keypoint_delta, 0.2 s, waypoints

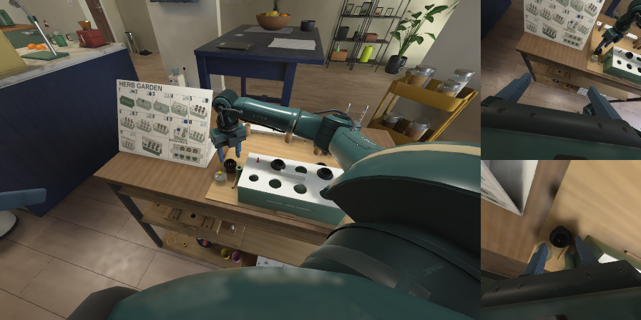R -39 445 487, 1 100 0, 91 -1 42, 54. L -352 213 159, 13 70 70, 99 -1 -17, 110. Base. Head -35 44. Camera 532, 0 69 72, 100 0 0

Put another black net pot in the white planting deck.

R501507499 L500500500 B500500500
